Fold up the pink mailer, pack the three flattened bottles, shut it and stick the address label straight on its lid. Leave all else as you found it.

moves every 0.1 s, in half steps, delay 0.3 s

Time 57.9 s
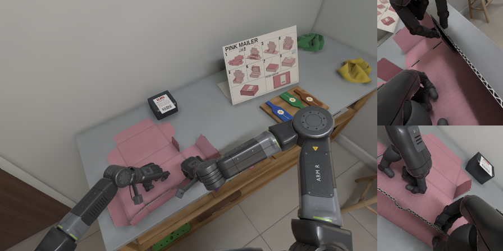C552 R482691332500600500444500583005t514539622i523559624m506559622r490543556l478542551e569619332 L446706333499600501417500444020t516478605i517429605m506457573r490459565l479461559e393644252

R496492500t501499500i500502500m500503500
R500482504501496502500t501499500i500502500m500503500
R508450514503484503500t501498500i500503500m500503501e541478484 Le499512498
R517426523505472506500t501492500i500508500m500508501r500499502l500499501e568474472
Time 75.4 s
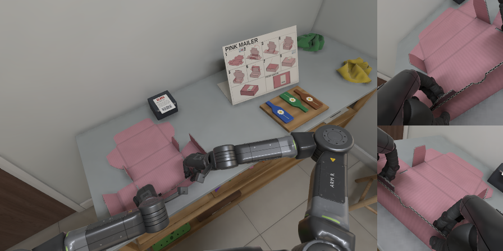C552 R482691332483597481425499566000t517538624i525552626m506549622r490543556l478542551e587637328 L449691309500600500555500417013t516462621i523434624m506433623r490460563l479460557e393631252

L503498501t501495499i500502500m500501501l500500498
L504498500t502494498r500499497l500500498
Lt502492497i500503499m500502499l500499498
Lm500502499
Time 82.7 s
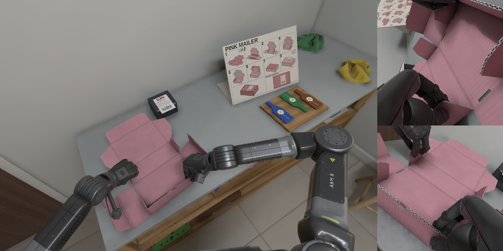C552 R482691332483597481425500566000t516537624i525551626m506548622r490543556l478542551e588637328 L420689336470587540420500440000t515460624i525449625m505448625r491459557l479460552e381641234

L509514485517502514500
L507516486518500516500
L506518484518500516500
L507522486517500514500
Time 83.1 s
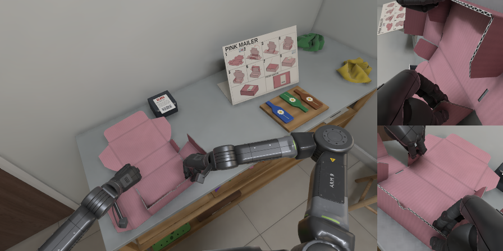C552 R482691332483597481425500566000t516537624i526552626m506549622r490543556l478542551e587637328 L422689334462576552420501440000t514460624i525449625m505448625r490458556l478459551e379645230

L506524484515500513500
L507526482509498509500
L507530477502498505500i493519491m500516490r500499500
L508534474
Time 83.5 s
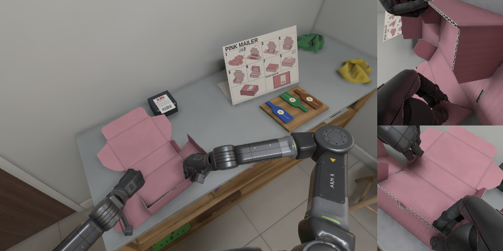C552 R482691332483597481425500566000t516537624i526552626m506549622r490543556l478542551e587637328 L424689332455565562419501441000t514460623i525449625m504447625r490458556l478459551e379651227

L508538474i494517492
L507542477
L504544481
L502544484
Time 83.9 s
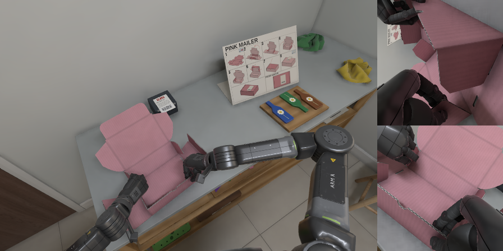C552 R482691332483597481425499566000t517538624i526552626m506549622r490543556l478542551e587637328 L426690329453560565420501441000t513459623i524448626m506447625r490457556l478459551e379654225

L499544487
L496542491
L493540494i495520490m498515491
hold
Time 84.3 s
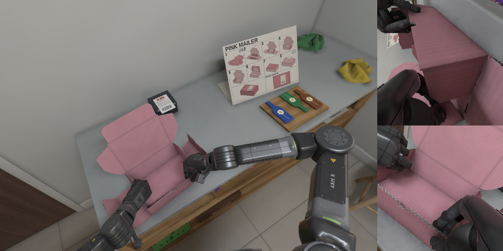C552 R482691332483597481425499566000t516538623i526552626m506549622r490543556l478542551e587637328 L429693325453559565420501441000t511458622i524447626m507447624r490457556l478459551e379658223

hold
hold
Rt500519493m500496498
hold
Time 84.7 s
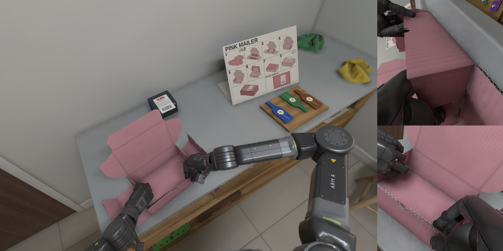C552 R482691332483597481425499566000t516538623i526552626m506549622r490543556l478542551e587637328 L430696323453559565419501441000t510457622i522445626m506447624r490457556l478459551e379660222

R498514501t499517494i496490496m500497499 Lt508475489i498519492m500513494l500499500
Rt499515494 Lt507479491i498517493m500511495
R497514503t499514495i496491497m499498499 L487522501496496500500t507483493i500515494m499510496
R495514504 L488518497496494502500t508484495
Rt499513496 L489516494499490503500t506486495i500513495m499509496
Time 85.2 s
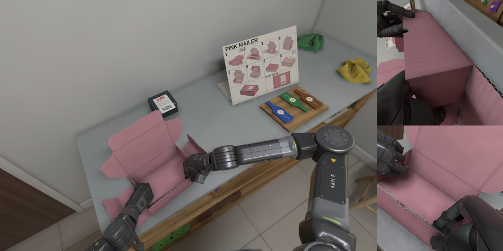C552 R482691332483597481425499566000t517538624i526552626m506549622r490543556l478542551e587637328 L430697323453559565419501441000t510457622i520445626m506446624r490457556l478458551e379660222

Ri498492497m500499500 L490514491499490503500t506487495
R499508503500498500500t500507498i499496499 L490514493498492501500t506486495i499510496m500507497e502504499
R500502500500494500500t500501499i500501500m500501500 Lt506487496m500507497
R502496499500492500500t500500499i500502500m500502500 Li498508497m500506497
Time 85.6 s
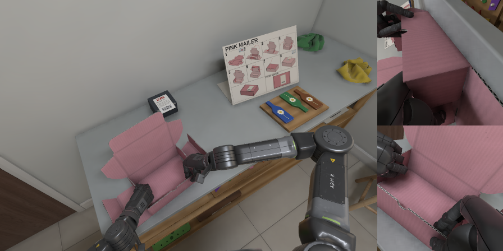C552 R482691332483597481425500566000t516537624i524551626m505548622r490543556l478542551e587637328 L430697322450558564421501439000t510459623i523446626m505447625r490457556l478458551e379661222

R501490497500492500500t500499499i500502500m500502500 L495512498498498501500
R501462497500492500500t500501500m500501500
R502422499t499500500i500501500m500501500
R505402511503488503500t499494500i500508500m500508501r500499502l500499501e509460491
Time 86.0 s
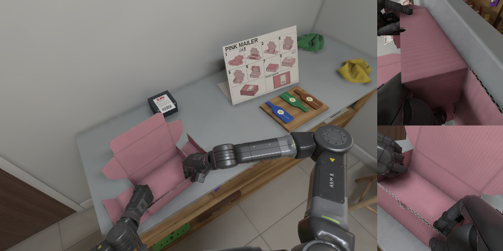C552 R482691332484597480422500563002t517535624i524553626m505549622r490543556l478542551e588637328 L429697321449558563423501436000t511460623i524447626m506447624r490457556l478458551e379662222

R511410524505476506500t499487500i500516500m500516502r500497503l500498504 Li499507498
R514432536509466509500t499483501i500517500m501520503r500497505l501497504
R513450540508462512500t499482500i499519499m501521502r500499506l501499505 Li498507497
R513460540508460512500t500487500i500514499m501516501r500500505
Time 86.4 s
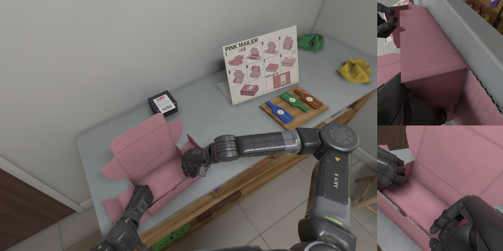C552 R482677333484597480418498557009t516532624i524557626m505554622r490542557l478541551e590630326 L429697321448558563423501436000t511460623i524447626m506447624r490457556l478458551e380661222

R513466540509460511500t500494500r500499503l500500502
R515470539509460511500t500499500r500500502l500500502
R515478539509460511500r500500502
R517484538509462511500l500500502
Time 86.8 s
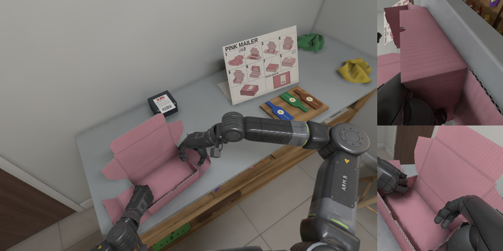C552 R485668340482596481408490538048t515514624i524577625m506577625r490540563l479540556e592631325 L429698321449558563423501436000t511460623i524447626m506447624r490457556l478458551e380661222

R520492539509462511500
R522500540509462511500
R524508540509460511500
R526514539509460511500
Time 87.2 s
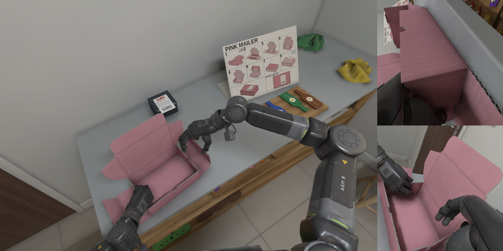C552 R488663349479596482402480508053t515513624i524581625m507580625r490540566l478539559e591635326 L429698321449558563423501436000t511460623i524447626m506447624r490457556l478458551e380661222

R528518538509460511500e474514511
R528522538509462511500
R528524538509462511500
R526524539509462511500
